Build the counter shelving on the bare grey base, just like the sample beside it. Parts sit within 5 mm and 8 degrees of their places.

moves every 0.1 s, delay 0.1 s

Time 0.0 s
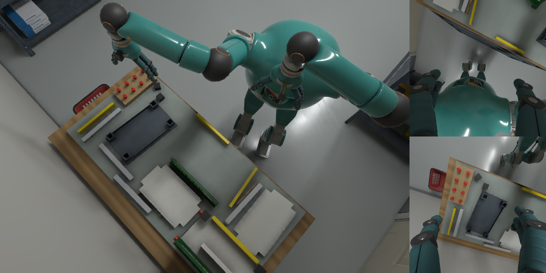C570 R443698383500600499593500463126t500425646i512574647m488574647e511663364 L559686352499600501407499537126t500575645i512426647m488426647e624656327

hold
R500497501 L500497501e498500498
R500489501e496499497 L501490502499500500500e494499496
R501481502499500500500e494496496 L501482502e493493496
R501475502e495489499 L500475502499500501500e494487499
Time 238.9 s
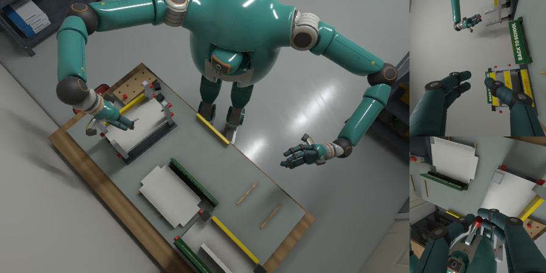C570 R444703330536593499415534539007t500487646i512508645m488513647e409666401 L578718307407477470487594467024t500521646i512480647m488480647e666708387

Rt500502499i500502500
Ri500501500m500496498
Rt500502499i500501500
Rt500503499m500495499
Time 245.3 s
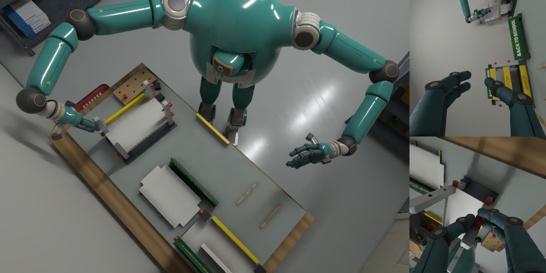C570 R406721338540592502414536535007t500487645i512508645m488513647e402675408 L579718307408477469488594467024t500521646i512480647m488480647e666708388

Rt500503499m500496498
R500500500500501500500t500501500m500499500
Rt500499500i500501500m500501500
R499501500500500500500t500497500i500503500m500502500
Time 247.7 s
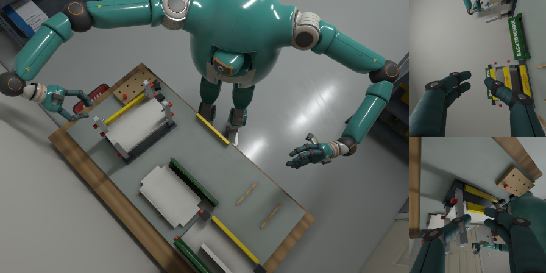C570 R398719357564577504523476594023t500479646i512519646m488520647e399676419 L579718307408477469488594467024t500521646i512480647m488480647e666708388

R505508518525524494500e498499510
R505509518525524494500e498497511
R505508518525523493500e497501510
R505508518526522493500
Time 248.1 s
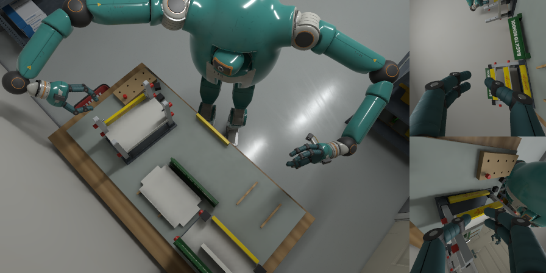C570 R400723365574567507548441565023t500479646i512519646m488520647e397676423 L579718307408477469488594467024t500521646i512480647m488480647e666708388

R506508517527521494500
R506506516527521494500
R506508516527520493500
R506508516528520493500
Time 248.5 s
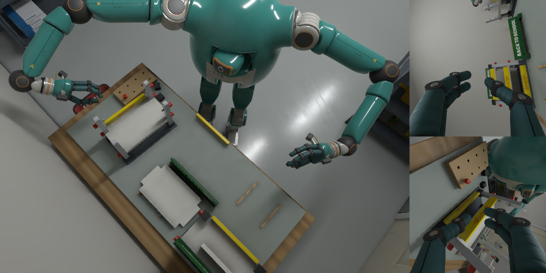C570 R403726372582556508554418520023t500479646i512519646m488520647e396677428 L579718307408477469488594467024t500521646i512480647m488480647e666708388

R506507516528519493500
R507508515529518493500
R507508515529517493500
R507508514530517493500
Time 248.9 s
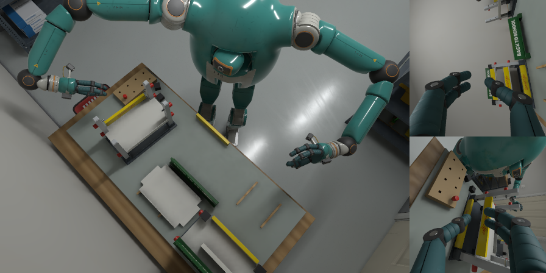C570 R406729378590544505543415469023t500479646i512519646m488520647e396678432 L579718307408477469488594467024t500521646i512480647m488480647e666708388

R507508513530516493500
R508510513530515493500
R509512513531514494500
R509515512531513494500
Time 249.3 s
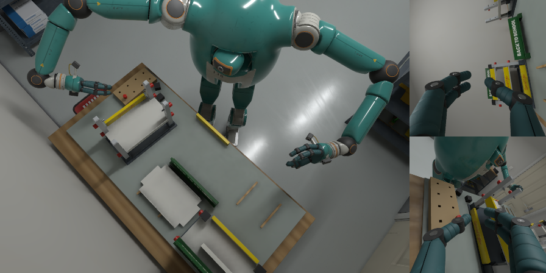C570 R410733384595532501523436427023t500479646i512519646m488520647e395678435 L579718307408477469488594467024t500521646i512480647m488480647e666708388

R512520509527510496500
R513524506522505498500e500505493
R512522503512502499500
R510518500504501500500
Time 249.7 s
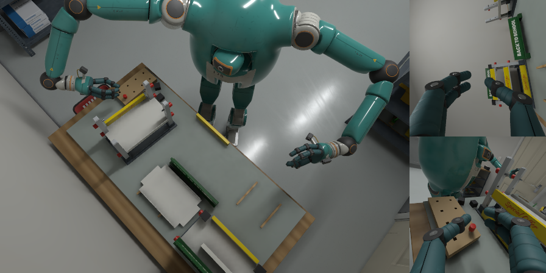C570 R415742387596527501512461409023t500479646i512519646m488520647e395681433 L579718307408477469488594467024t500521646i512480647m488480647e666708388

R505511501
R501503500
R500500500
hold
hold
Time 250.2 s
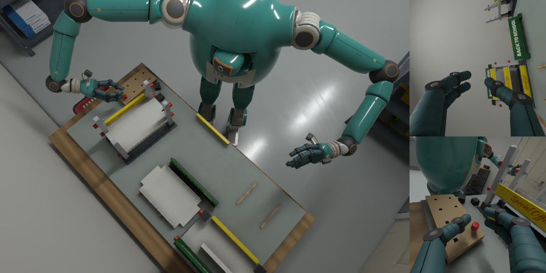C570 R417745387596528501512462408023t500479646i512519646m488520647e395682433 L579718307408477469488594467024t500521646i512480647m488480647e666708388

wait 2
R501505499499499500500
R502510499
R504513499499500500500
R505513500
R505511500
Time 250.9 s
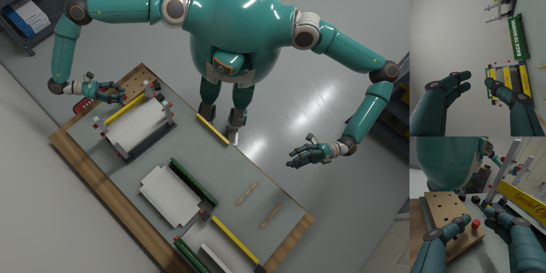C570 R418749386596528501513461409023t500479646i512519646m488520647e395684431 L579718307408477469488594467024t500521646i512480647m488480647e666708388

R503507500
R501503500
hold
hold
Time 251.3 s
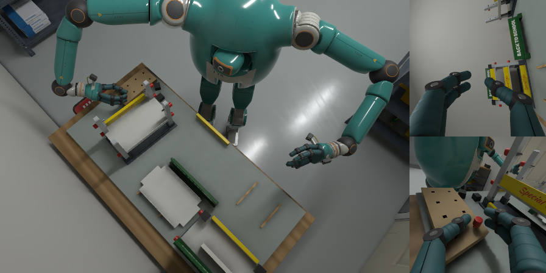C570 R419752386596528501512461409023t500479646i512519646m488520647e395685430 L579718307408477469488594467024t500521646i512480647m488480647e666708388

Rt500505500i500495500m500494499
R500500500
Rt500505500i500495500m500494500
Rt500501500i500499500m500499500
Rt500504498i500497499m500497499
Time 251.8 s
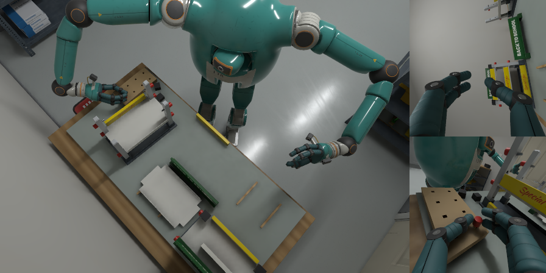C570 R419752386596528501513461409013t500484646i512514646m488514647e395685430 L579718307408477469488594467024t500521646i512480647m488480647e666708388

Rt500509497i500493498m500493498
Rt500513494i500490496m500490496
R500499500t500511496m500490496
R500494500m500488495
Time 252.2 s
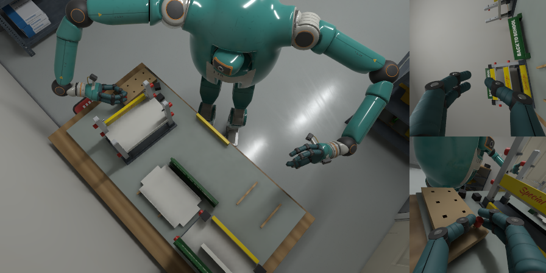C570 R419752386596528501512461409004t500489644i512506643m488514647e395685430 L579718307408477469488594467024t500521646i512480647m488480647e666708388

R500489500t500508497i500498500
R500480500m500487495
R501470500499499499500t500507497
R504463498496495497500
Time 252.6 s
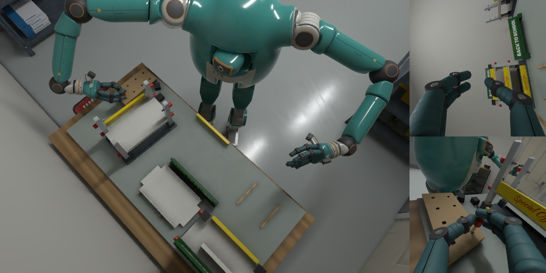C570 R419743386596527502513460409003t500490644i512504643m488514647e395680434 L579718307408477469488594467024t500521646i512480647m488480647e666708388

R507460496492491495500t500506498i500501500m500489496
R507457495486488495500t500505499i500502501
R506456494481486495500
R504460493476484496500t500505498i500502501m500490496
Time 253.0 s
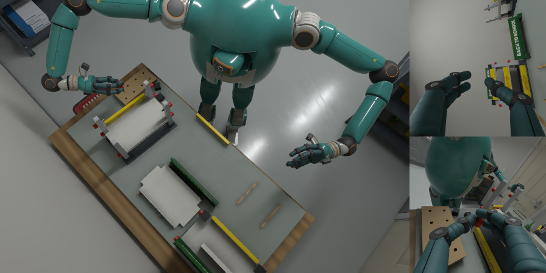C570 R422725385596523513524443422004t500489645i512505644m488514647e396676436 L579718307408477469488594467024t500521646i512480647m488480647e666708388

R501463491470484497500t500504498i500502501m500492497
R499470490468485498500t500503499i500502501m500493498
R498476489467486498500t500502499i500502501
R497481486466487498500
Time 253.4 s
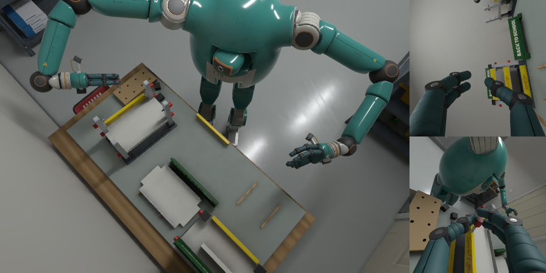C570 R422711381593529523536414464006t500488645i512507645m488514647e396674434 L579718307408477469488594467024t500521646i512480647m488480647e666708388

R496485485466488498500i500502501e502495490
R496488484466488499500
R496489483466488499500i500501500m500494498
R496493481466487499500
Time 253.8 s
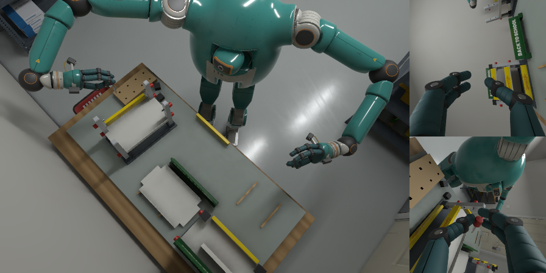C570 R420706374589540522537409517007t500487645i512509646m488513647e397673429 L579718307408477469488594467024t500521646i512480647m488480647e666708388

R496492480466487499500
R496493479466488499500
R495494478466488500500t500504499
R495495477465487501500t500505498i500499499m500493497
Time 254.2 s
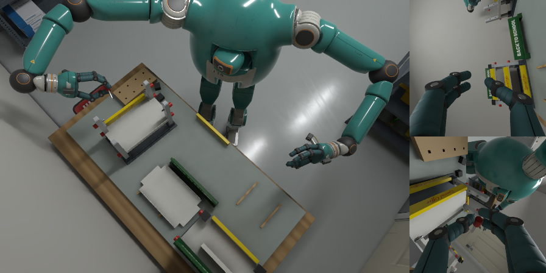C570 R418703365586549516528430566007t500487645i512509645m488513647e398673424 L579718307408477469488594467024t500521646i512480647m488480647e666708388

R496496476466486501500
R496497476467486502500i500499500
R496497474466485503500t500505498m500492497e503499485
R496497474467485503500t500506498i500499500e504498485
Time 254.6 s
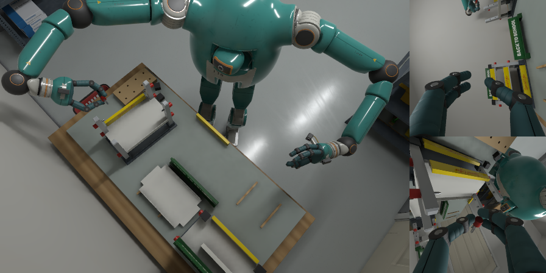C570 R416701354581558506512473596006t500488645i512508645m488513647e399674418 L579718307408477469488594467024t500521646i512480647m488480647e666708388

R496499473468484504500
R495497473467484505500
R496502472468484506500t500505498m500493498
R497502471469483508500t500504498
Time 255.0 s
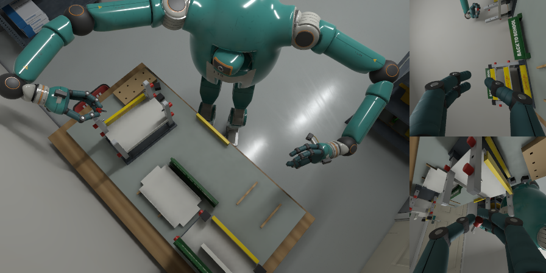C570 R414701342576564495488521597006t500488645i512507645m488514647e401675411 L579718307408477469488594467024t500521646i512480647m488480647e666708388

R497502470469482509500t500504499i500501501
R498504469470482510500t500503499
R498506469471481511500i500501500
R499508468472480513500m500494498
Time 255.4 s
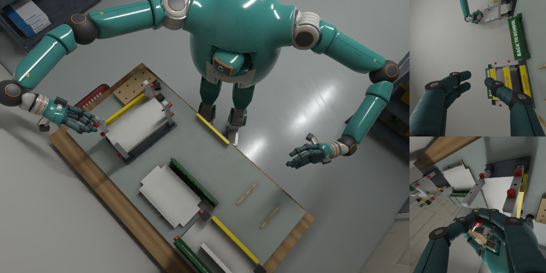C570 R412703328569571485458556572006t500487645i512508645m488513647e405676403 L579718307408477469488594467024t500521646i512480647m488480647e666708388

R502512467474479515500t500503499i500501500
R507518467479479516500t500502499m500495498
R510524470484481516500m500494498
R510527478491487512500t500503499
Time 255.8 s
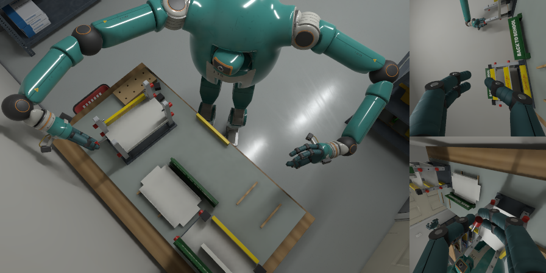C570 R414711314557580480428560535007t500487645i512509645m488513647e410678394 L579718307408477469488594467024t500521646i512480647m488480647e666708388

R509527487498493508500t500504499
R503522493i500499500m500493498
R498515495
R497508497500500500500m500494498
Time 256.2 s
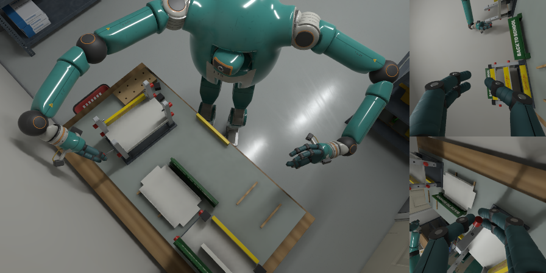C570 R416720310552583482422555529007t500487646i512508645m488513647e412681390 L579718307408477469488594467024t500521646i512480647m488480647e666708388

Ri500501500m500495498
Rt500503499
Rt500502499i500502500m500496498
Ri500502501
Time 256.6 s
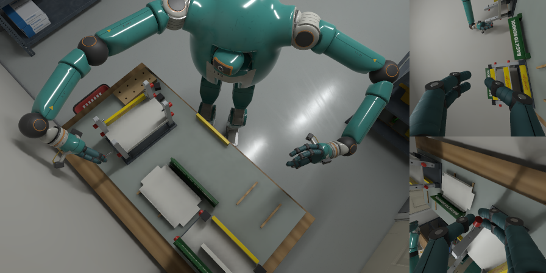C570 R416721310552583482422555529007t500487646i512509645m488513647e413682389 L579718307408477469488594467024t500521646i512480647m488480647e666708388

hold
Rt500504498i500499500m500494498
Rt500505498i500498499
Rt500505498
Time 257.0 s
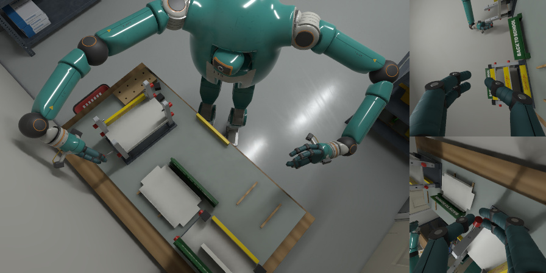C570 R416721310552583482422555529007t500487645i512509646m488513647e413682389 L579718307408477469488594467024t500521646i512480647m488480647e666708388

Rt500505498i500498499m500493497
Rt500506498
R501499501501499499500m500492497
R502499502502498498500i500499500
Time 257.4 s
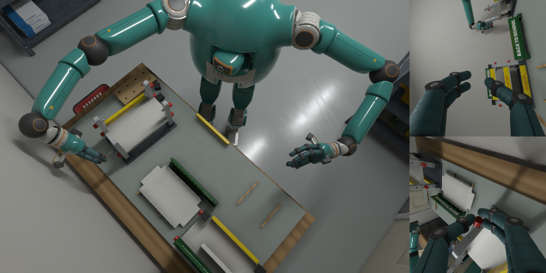C570 R416721310553583483422555529006t500488645i512508645m488513646e413682389 L579718307408477469488594467024t500521646i512480647m488480647e666708388

R502499502503498497500
R501499502503498497500
R502499502503498497500t500505498m500493498
R502499503503498497500t500504498i500501500
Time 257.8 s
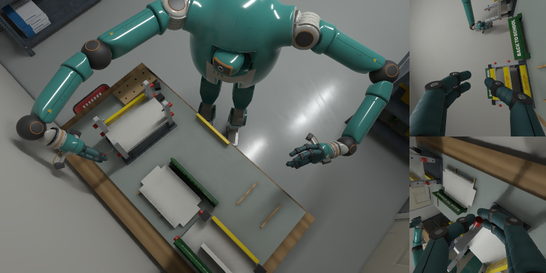C570 R417720311557581488424558529006t500488645i512507645m488513647e417682384 L579718307408477469488594467024t500521646i512480647m488480647e666708388

R503500503t500504499m500494498
R504500503t500503499
R503500504m500493498
R504500505
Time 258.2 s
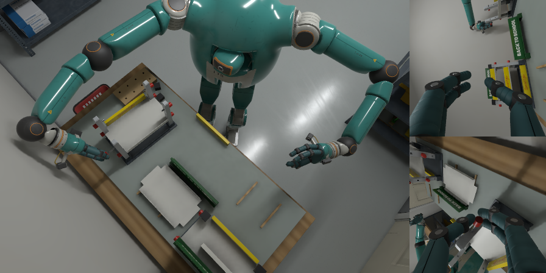C570 R418720312558581490424558529007t500487645i512508645m488514647e416682386 L579718307408477469488594467024t500521646i512480647m488480647e666708388

R504500504
R504500504
R504500503m500494498
R504500504i500501501
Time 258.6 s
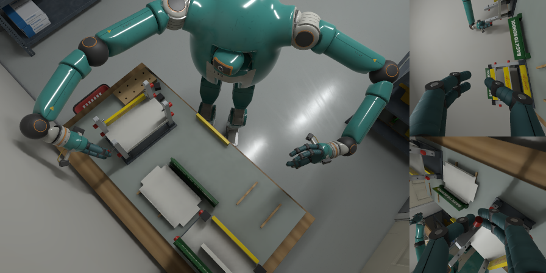C570 R420720314558581490424558529007t500487645i512508645m488513647e412682390 L579718307408477469488594467024t500521646i512480647m488480647e666708388

R504500504t500503499
R504500504
R504500503m500495498e495496506
R504500503t500502499
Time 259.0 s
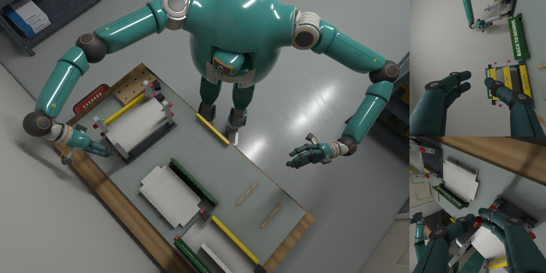C570 R422720316558581490424558529007t500487645i512509646m488513647e410682393 L579718307408477469488594467024t500521646i512480647m488480647e666708388

R504500504i500501500
R504500504
R504501504
R503500503t500504499i500499500m500495498
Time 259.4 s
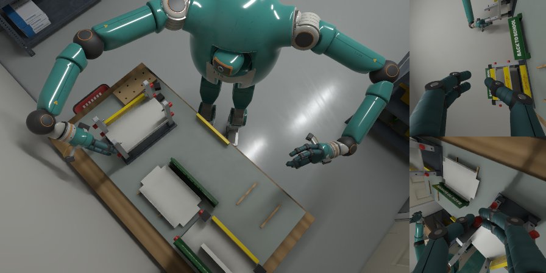C570 R424720317558581490424558529008t500486646i512510646m488513647e408681395 L579718307408477469488594467024t500521646i512480647m488480647e666708388

R502500502t500505498i500498499m500494498
hold
hold
hold
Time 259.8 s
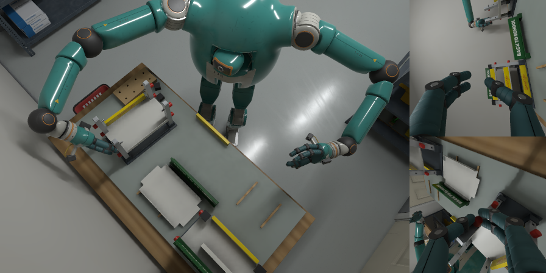C570 R424720318558581490424558529007t500487645i512508645m488513647e408681396 L579718307408477469488594467024t500521646i512480647m488480647e666708388

Rm500493498
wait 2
Rt500502499m500497499
Rt500501500m500500499
Rt500499500i500502500m500502500
Rt500497500i500503500m500503500
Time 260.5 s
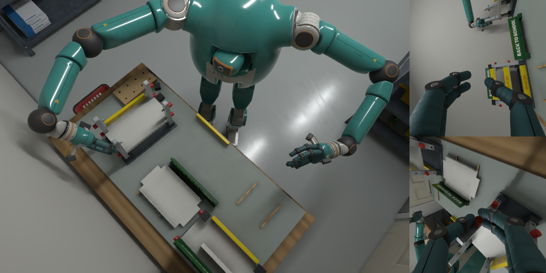C570 R424720318558581490424558529008t500486645i512509645m488514647e408681396 L579718307408477469488594467024t500521646i512480647m488480647e666708388

Rt500496500i500505500m500504500
Rt500494500i500507501m500505500
R497497499i500507501
R493494497i500506501m500502500
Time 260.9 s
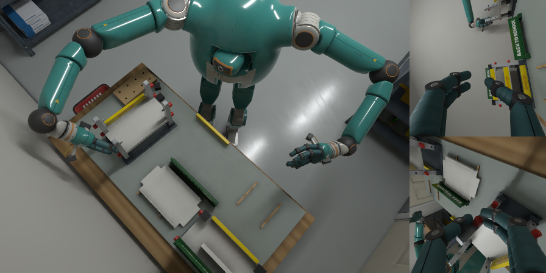C570 R424720318558581490424558529020t500480645i512515646m488519647e408681396 L579718307408477469488594467024t500521646i512480647m488480647e666708388

R487490495
R485487492500498502500
R491480486497493509500
R502474478494487518500
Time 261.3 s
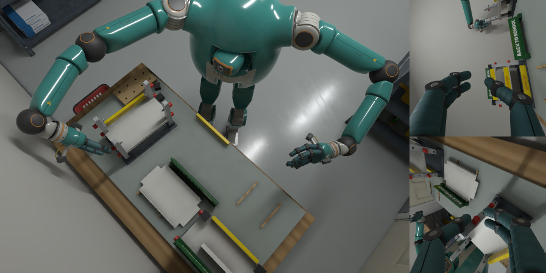C570 R418714314555583491420555525023t500479645i512519646m488520647e414678388 L579718307408477469488594467024t500521646i512480647m488480647e666708388

R518475470492483524500
R532481465492481526500
R538490463491481527500
R538498462491481527500
